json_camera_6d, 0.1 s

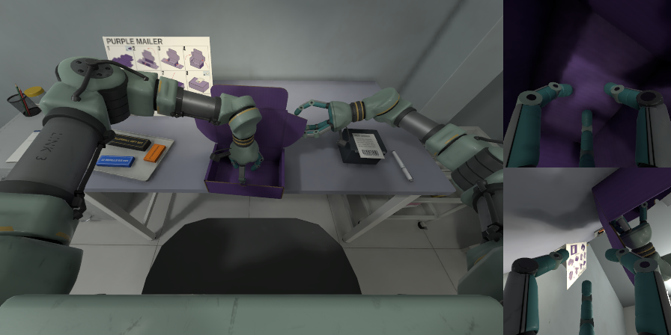R 166 -145 626, -91 14 38, -39 -12 -91, 63, tips 0 -39 147, 34 20 147, -34 19 147. L -24 12 647, -1 59 80, -80 -49 35, 51, tips 0 37 145, 28 -17 144, -26 -15 145. Base. Head 0 53. Camera 1291, 0 -60 -80
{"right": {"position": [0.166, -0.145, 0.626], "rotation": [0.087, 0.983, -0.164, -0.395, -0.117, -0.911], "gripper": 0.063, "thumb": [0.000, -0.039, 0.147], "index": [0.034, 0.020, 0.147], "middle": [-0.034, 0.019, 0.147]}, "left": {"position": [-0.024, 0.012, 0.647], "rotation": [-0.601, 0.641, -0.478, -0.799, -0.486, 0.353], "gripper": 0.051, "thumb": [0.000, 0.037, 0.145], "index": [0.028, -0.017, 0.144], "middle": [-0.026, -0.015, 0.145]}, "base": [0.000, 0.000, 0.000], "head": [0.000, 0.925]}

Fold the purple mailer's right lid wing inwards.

{"right": {"position": [0.150, -0.144, 0.627], "rotation": [0.059, 0.986, -0.154, -0.359, -0.123, -0.925], "gripper": 0.063, "thumb": [0.000, -0.040, 0.147], "index": [0.035, 0.020, 0.147], "middle": [-0.034, 0.019, 0.147]}, "left": {"position": [-0.024, 0.019, 0.654], "rotation": [-0.604, 0.636, -0.481, -0.797, -0.485, 0.360], "gripper": 0.048, "thumb": [0.000, 0.034, 0.145], "index": [0.028, -0.016, 0.145], "middle": [-0.028, -0.016, 0.146]}, "base": [0.000, 0.000, 0.000], "head": [0.000, 0.925]}
